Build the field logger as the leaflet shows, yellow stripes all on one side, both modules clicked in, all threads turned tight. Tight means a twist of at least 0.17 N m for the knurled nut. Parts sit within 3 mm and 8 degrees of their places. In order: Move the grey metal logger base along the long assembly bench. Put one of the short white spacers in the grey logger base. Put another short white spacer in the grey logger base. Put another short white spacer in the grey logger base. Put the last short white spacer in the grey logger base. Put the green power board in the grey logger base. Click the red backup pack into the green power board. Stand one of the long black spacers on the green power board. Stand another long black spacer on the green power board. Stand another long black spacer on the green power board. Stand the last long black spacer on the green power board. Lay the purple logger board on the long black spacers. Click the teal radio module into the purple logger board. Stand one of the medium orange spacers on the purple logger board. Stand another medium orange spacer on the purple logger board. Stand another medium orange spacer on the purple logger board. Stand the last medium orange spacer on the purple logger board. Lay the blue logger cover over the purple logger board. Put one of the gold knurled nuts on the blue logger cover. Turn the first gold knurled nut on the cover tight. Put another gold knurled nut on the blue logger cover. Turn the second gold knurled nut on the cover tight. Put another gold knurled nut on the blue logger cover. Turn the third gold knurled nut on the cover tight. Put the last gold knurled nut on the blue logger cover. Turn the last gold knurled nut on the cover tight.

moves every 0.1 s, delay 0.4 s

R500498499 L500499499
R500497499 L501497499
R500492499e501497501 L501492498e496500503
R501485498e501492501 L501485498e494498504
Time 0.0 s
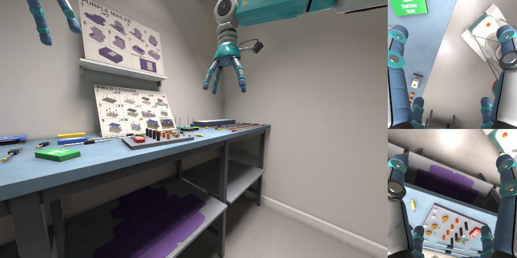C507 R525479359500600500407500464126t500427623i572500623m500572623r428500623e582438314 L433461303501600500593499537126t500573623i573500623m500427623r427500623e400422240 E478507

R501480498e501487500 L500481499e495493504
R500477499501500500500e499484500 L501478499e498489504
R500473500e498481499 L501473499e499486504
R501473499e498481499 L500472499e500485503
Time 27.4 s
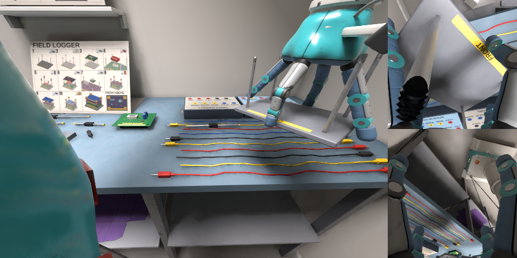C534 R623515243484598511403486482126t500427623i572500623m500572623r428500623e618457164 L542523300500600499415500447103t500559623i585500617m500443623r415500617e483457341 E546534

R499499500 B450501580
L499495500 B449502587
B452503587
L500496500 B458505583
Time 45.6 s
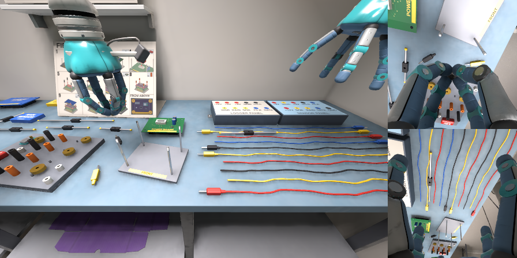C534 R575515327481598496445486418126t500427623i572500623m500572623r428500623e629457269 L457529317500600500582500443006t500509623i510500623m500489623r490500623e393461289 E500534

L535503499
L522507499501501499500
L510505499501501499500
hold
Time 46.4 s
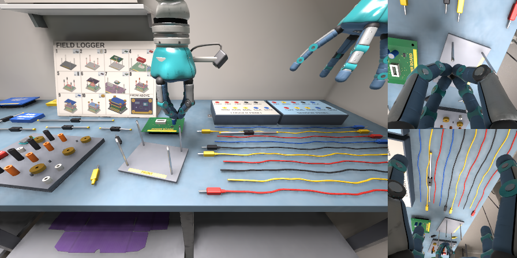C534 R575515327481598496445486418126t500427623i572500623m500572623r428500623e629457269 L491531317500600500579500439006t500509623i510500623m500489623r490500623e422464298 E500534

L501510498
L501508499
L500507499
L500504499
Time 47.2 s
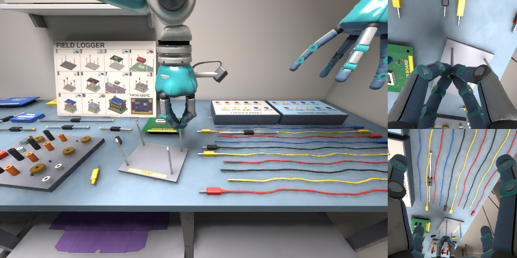C534 R575515327481598496445486418126t500427623i572500623m500572623r428500623e628457269 L492538317500600500579500439006t500509623i510500623m500489623r490500623e424468299 E500534

L500522499
L500526499
L499526499
L499524499
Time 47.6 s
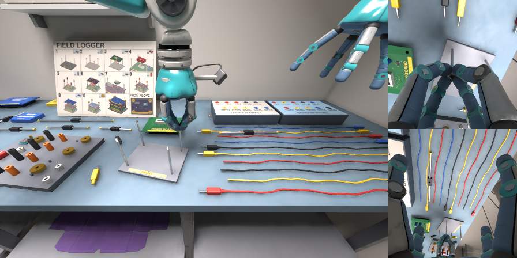C534 R575515327481598496445486418126t500427623i572500623m500572623r428500623e628457269 L492540317500600500579500439006t500509623i510500623m500489623r490500623e424469299 E500534

L500518499
L500513499t500493496i491500495m500510495r509500495
L500506499t500498499i497500499m500503499r503500499
Lt500501500i501500500m500499500r499500500
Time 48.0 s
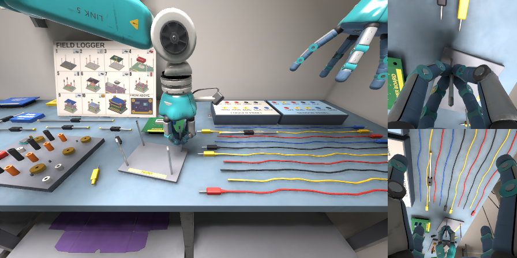C534 R575515327481598496445486418126t500427623i572500623m500572623r428500623e628457269 L492552317500600500579500439006t500509623i510500623m500489623r490500623e425476298 E500534

Lt500502500i502500500m500498500r498500500
L500499499t500503500i503500500m500497500r497500500
Lt500504500i504500500m500496500r496500500
Lt500507500i506500500m500494500r494500500
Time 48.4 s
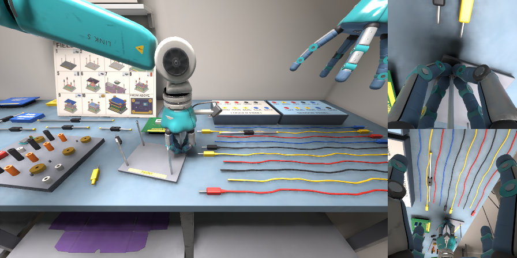C534 R575515327481598496445486418126t500427623i572500623m500572623r428500623e629457269 L492558317500600500579500439007t500509623i510500623m500489623r490500623e426480298 E500534

Lt500505500m500496500
Li503500500
hold
hold
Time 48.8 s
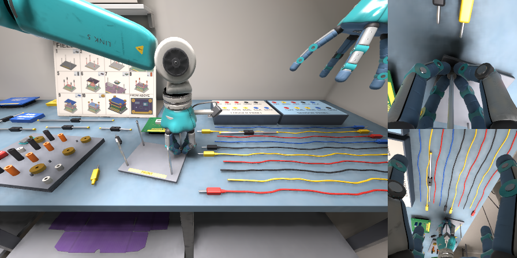C534 R575515327481598496445486418126t500427623i572500623m500572623r428500623e629457269 L492558317500600500579500439013t500512623i513500623m500486623r487500623e426480298 E500534

hold
L500485499
L500471499
L499460499
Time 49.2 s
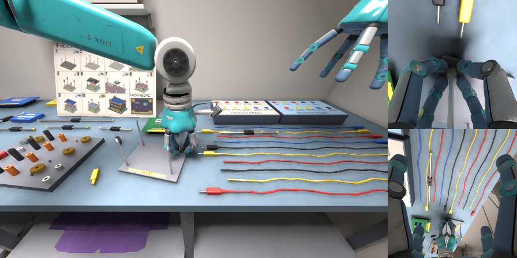C534 R575515327481598496445486418126t500427623i572500623m500572623r428500623e629457269 L492558317500600500579500439022t500517623i517500623m500482623r482500623e426480298 E500534

L496454499
L484458496500499500500
L470468493499498500500
L458482490499497500500
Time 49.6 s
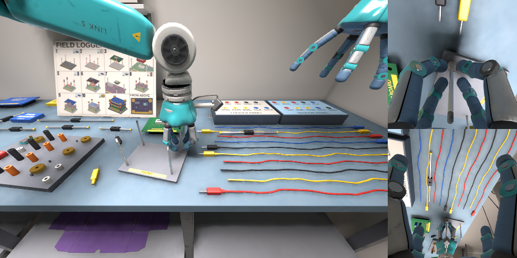C534 R575515327481598496445486418126t500427623i572500623m500572623r428500623e629457269 L492552316500600500579500439022t500517623i517500623m500482623r482500623e425476298 E500534

Re500500500 L452493489500496500500e456489488
L451498488500496500500
L451499488500497500500
L450500489499497500500
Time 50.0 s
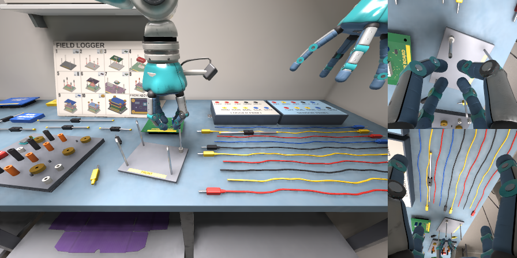C534 R575515327481598496445486418126t500427623i572500623m500572623r428500623e628457269 L484535315500600500580500440022t500517623i517500623m500482623r482500623e416466298 E500534

L450499489499496500500
L451498488500496501500
L452498489500497501500
L451499489500496500500
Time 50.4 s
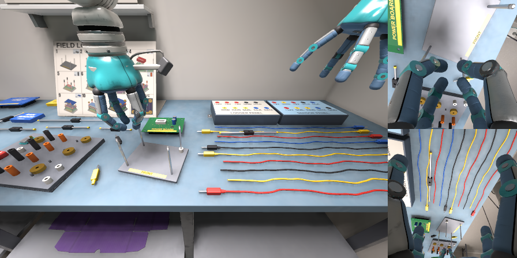C534 R575515327481598496445486418126t500427623i572500623m500572623r428500623e628457269 L463534310500600501583500444022t500517623i517500623m500482623r482500623e396462291 E500534

L452502489500496500500e470492466
L459512490500497500500
L468522492500498500500
L481526495
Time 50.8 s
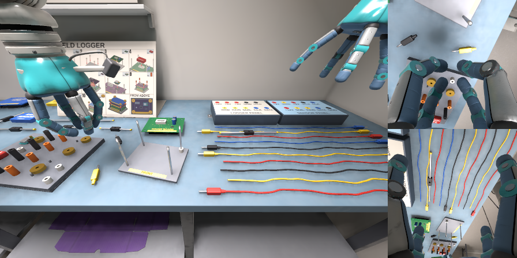C534 R575515327481598496445486418126t500427623i572500623m500572623r428500623e629457269 L441534306500600500586500449022t500517623i517500623m500482623r482500623e377460278 E500534

L493522498
L499512499
L500503499
hold
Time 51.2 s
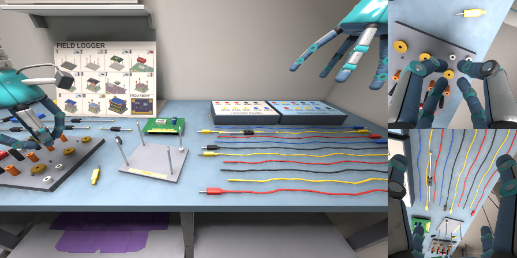C534 R575515327481598496445486418126t500427623i572500623m500572623r428500623e629457269 L423540302500600500588500453022t500517623i517500623m500482623r482500623e366459265 E500534

hold
L501507499500503500500
L502516499500505500500
L501519498500504500500
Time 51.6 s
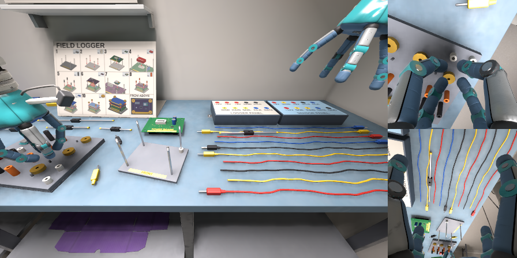C534 R575515327481598496445486418126t500427623i572500623m500572623r428500623e628457269 L421546302500600500588500453022t500517623i517500623m500482623r482500623e366462265 E500534

L500518499
L500515499
L500511499
L500505499
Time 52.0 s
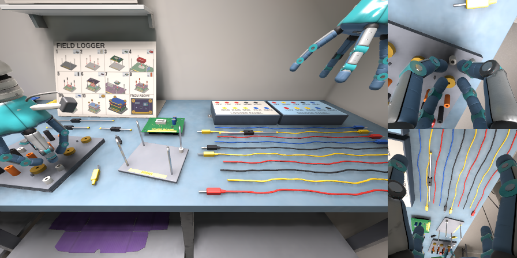C534 R575515327481598496445486418126t500427623i572500623m500572623r428500623e629457269 L421550302500600500587500450022t500517623i517500623m500482623r482500623e366465266 E500534

hold
hold
Lt500496500i496500500m500504500r504500500
Lt500495500i495500500m500505500r505500500
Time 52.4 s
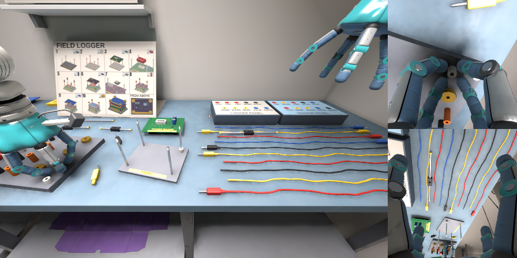C534 R575515327481598496445486418126t500427623i572500623m500572623r428500623e629457269 L421557302500600500586500449022t500517623i517500623m500482623r482500623e367469268 E500534

L500499500t500495500i495500500m500505500
Lt500495500i495500500m500506500r505500500
Lt500495500i495500500m500506500r505500500
Lt500495500i495500500m500506500r505500500
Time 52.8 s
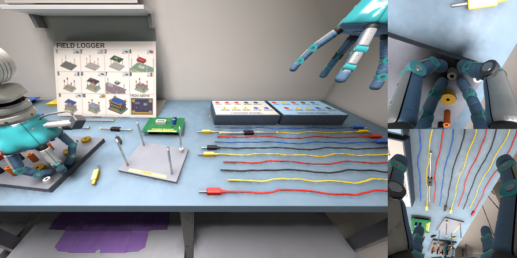C534 R575515327481598496445486418126t500427623i572500623m500572623r428500623e629457269 L421558301500600500586500449021t500517623i517500623m500483623r482500623e367469268 E500534

Lt500500499m500501499r501500499
Lt500496498i494500497m500507496r506500497
Lt500492495i490500493m500512492r511500493
Lt500489494i486500491m500516491r515500492
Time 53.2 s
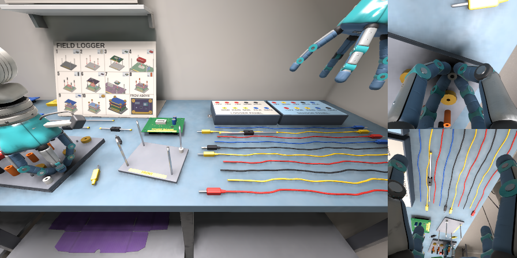C534 R575515327481598496445486418126t500427623i572500623m500572623r428500623e629457269 L421558302500600500586500449010t500511624i512500624m500488624r488500624e367469268 E500534

Li488500492m500514492r514500492
Li488500493r513500493
Lt500491495
hold
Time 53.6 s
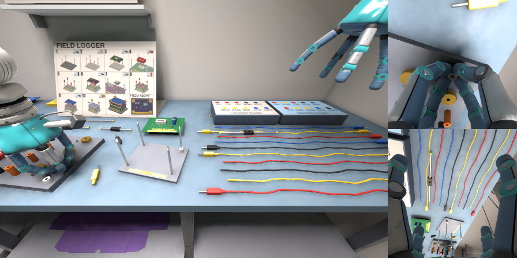C534 R575515327481598496445486418126t500427623i572500623m500572623r428500623e629457269 L421558302500600500586500449008t500510623i510500623m500489623r489500623e367469268 E500534

hold
L500487499
L500474499
L500462500e497477494
L502455500
